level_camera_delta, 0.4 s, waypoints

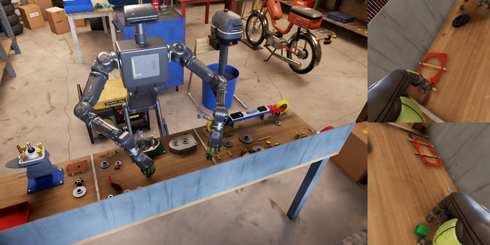R -174 1055 873, 0 100 1, 89 0 -46, 17, tips 15 24 124, 15 69 125, 6 44 74, -10 40 66, -21 39 59. L 161 1010 971, -1 100 -1, 24 1 97, 68, tips 15 -5 125, 24 -88 126, 7 -89 125, -10 -40 66, -21 -38 59. Base. Camera 1089, 1 64 77, 100 -1 0

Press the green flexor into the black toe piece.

R501516499499499500501t500500500i500500500m500500500r499500500l500500500 L500499500500500500467t500483500i500519500m500520500r500499499l501500500 B500499499
